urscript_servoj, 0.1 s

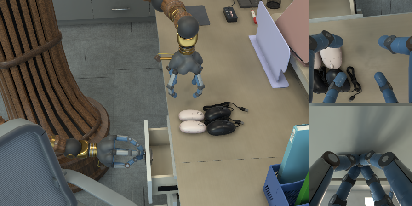R joints 57 43 -125 78 56 23 -57, 699 -34 605, 70 69 -18, -41 59 70, 8, tips 0 -14 178, 12 -3 178, -1 14 177, -13 2 178. L joints 36 59 -70 89 57 -107 36, 745 202 841, -1 1 -100, -100 9 1, 96, tips 0 58 179, 57 0 179, 0 -57 179, -57 0 179. Torso joints 271. Camera 1442 -749 1818, -50 55 -67, 75 66 -2
servoj([0.9984, 0.7583, -2.1731, 1.3527, 0.9812, 0.3952, -0.9975]) # right
rq_move(244) # right
set_thumb([0.000, -0.014, 0.178]) # right
set_index([0.012, -0.003, 0.178]) # right
set_middle([-0.001, 0.014, 0.177]) # right
set_ring([-0.013, 0.002, 0.178]) # right
servoj([0.6365, 1.0326, -1.2205, 1.5470, 0.9947, -1.8606, 0.6363]) # left
rq_move(130) # left
set_thumb([0.000, 0.058, 0.179]) # left
set_index([0.057, 0.000, 0.179]) # left
set_middle([0.000, -0.057, 0.179]) # left
set_ring([-0.057, 0.000, 0.179]) # left
set_torso([0.271])

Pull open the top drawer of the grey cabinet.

servoj([1.0893, 0.7984, -2.2621, 1.4190, 0.9978, 0.4132, -1.0175]) # right
rq_move(255) # right
set_thumb([0.000, 0.011, 0.161]) # right
set_index([-0.018, 0.005, 0.155]) # right
set_middle([0.002, -0.016, 0.155]) # right
set_ring([0.018, -0.005, 0.155]) # right
servoj([0.6119, 1.0780, -1.2710, 1.5113, 1.0436, -1.8028, 0.6676]) # left
set_thumb([0.000, 0.057, 0.179]) # left
set_index([0.058, 0.000, 0.179]) # left
